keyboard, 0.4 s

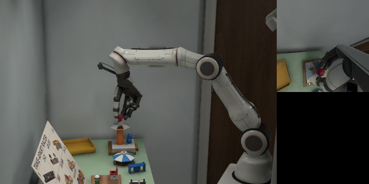R -80 644 1931, -22 93 -28, 54 36 76, 36, tips 21 38 176, 34 95 178, 8 95 177, -14 57 94, -30 56 84. Camera 1581, 0 26 96, 100 -1 0

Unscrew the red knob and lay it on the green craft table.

> s1 e45 x1
